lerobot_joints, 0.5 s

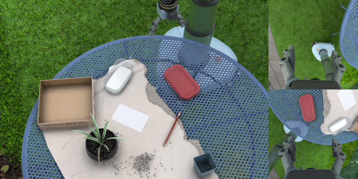R joints -10 35 121 37 -106 13, 299 -359 1006, -2 1 -100, 8 -100 -1, 104. L joints 24 0 82 0 -105 0, 501 241 982, 0 0 -100, 0 -100 0, 104. Torso joints 656. Camera 1201 -826 2207, -49 18 -85, 36 93 -1
{"right_j1.pos": -10.3, "right_j2.pos": 35.1, "right_j3.pos": 120.7, "right_j4.pos": 36.6, "right_j5.pos": -105.8, "right_j6.pos": 13.3, "right_grip.pos": 100, "left_j1.pos": 23.9, "left_j2.pos": 0.0, "left_j3.pos": 81.5, "left_j4.pos": -0.1, "left_j5.pos": -105.3, "left_j6.pos": 0.0, "left_grip.pos": 100, "t1.pos": 656.2}

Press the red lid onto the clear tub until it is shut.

{"right_j1.pos": 4.2, "right_j2.pos": 12.6, "right_j3.pos": 94.3, "right_j4.pos": 12.3, "right_j5.pos": -101.0, "right_j6.pos": -11.2, "right_grip.pos": 100, "left_j1.pos": 23.9, "left_j2.pos": -0.1, "left_j3.pos": 81.5, "left_j4.pos": -0.1, "left_j5.pos": -105.3, "left_j6.pos": 0.0, "left_grip.pos": 100, "t1.pos": 656.2}
